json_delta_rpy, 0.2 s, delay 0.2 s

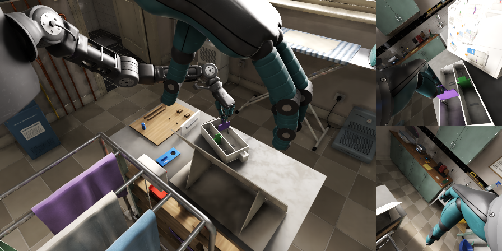R 658 -43 663, 0 0 -100, 100 0 0, 96, tips 15 -12 123, 21 106 124, 4 106 125, -13 107 122. L 542 562 112, 13 -12 -98, -88 45 -17, 0, tips 15 -41 124, 17 -52 126, 7 -45 63, -11 -43 56. Base. Camera 697 -222 806, -29 67 -68, 93 37 -3

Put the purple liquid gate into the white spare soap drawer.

{"left": {"position": {"x": -0.6, "y": -0.1, "z": -4.6}}}
